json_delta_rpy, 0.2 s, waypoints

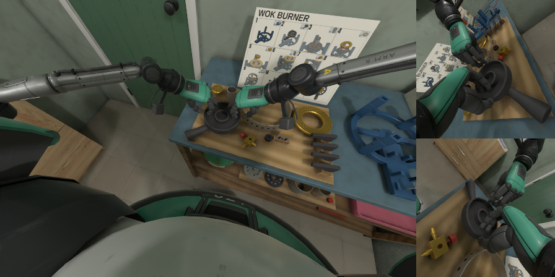R 435 -14 100, 20 5 -98, 0 100 5, 20, tips 15 30 124, 24 64 125, 6 65 125, -10 40 66, -21 39 60. L 425 123 100, 19 -8 -98, -21 97 -12, 20, tips 15 -29 124, 24 -64 125, 7 -64 125, -10 -40 66, -22 -39 59. Base. Head 14 57. Camera 105 17 511, 45 13 -89, 24 -97 -2

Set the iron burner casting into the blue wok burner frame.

{"right": {"position": {"x": -6.2, "y": 1.4, "z": -0.3}, "rotation": {"roll": 0.6, "pitch": -0.3, "yaw": -5.0}, "thumb": {"thumb_x": 0.0, "thumb_y": 0.1, "thumb_z": 0.0}, "index": {"index_x": 0.0, "index_y": 0.2, "index_z": 0.0}, "middle": {"middle_x": 0.0, "middle_y": 0.1, "middle_z": 0.0}, "ring": {"ring_x": -0.1, "ring_y": 0.0, "ring_z": -0.3}, "little": {"little_x": 0.2, "little_y": 0.0, "little_z": 0.0}}, "left": {"position": {"x": 3.1, "y": 0.6, "z": -0.3}, "rotation": {"roll": 0.1, "pitch": -0.5, "yaw": -3.5}, "thumb": {"thumb_x": 0.0, "thumb_y": -0.1, "thumb_z": 0.0}, "index": {"index_x": 0.0, "index_y": -0.1, "index_z": 0.0}, "middle": {"middle_x": 0.0, "middle_y": 0.1, "middle_z": 0.0}, "ring": {"ring_x": -0.1, "ring_y": -0.2, "ring_z": -0.7}, "little": {"little_x": 0.2, "little_y": 0.0, "little_z": 0.1}}, "base": {"forward": 0.1, "left": 0.2, "turn_left": 0.0}}
